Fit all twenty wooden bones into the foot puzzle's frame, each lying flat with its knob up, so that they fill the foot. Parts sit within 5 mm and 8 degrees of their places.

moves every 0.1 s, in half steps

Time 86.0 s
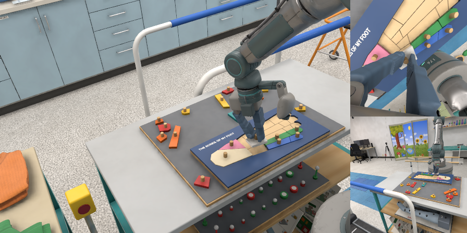C536 R546662434519598490585479452011e579538384

R502514499
R500508500
R502502499
hold
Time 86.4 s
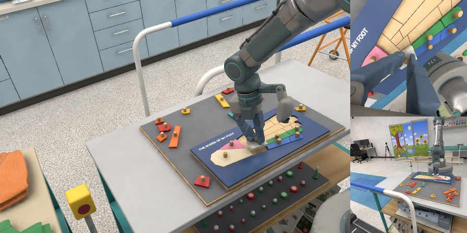C536 R546664434519598489585478452011e578538385

hold
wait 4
R502506499
R502512499498500501500
R502516499
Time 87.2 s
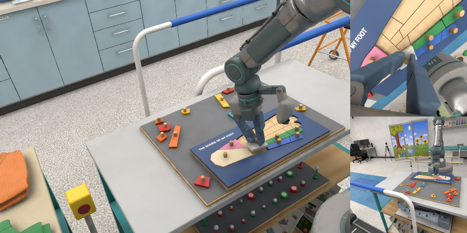C536 R546665434519598489585478452011e577539386

R502514499
R502512499
R502510499
R502506496
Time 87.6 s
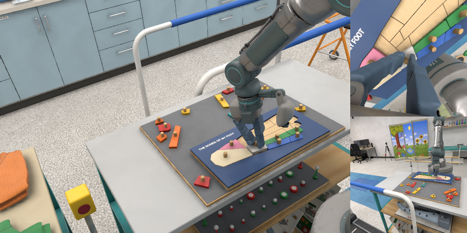C536 R547668434519598489585478452011e576540388

R503502491
R503500491
hold
hold
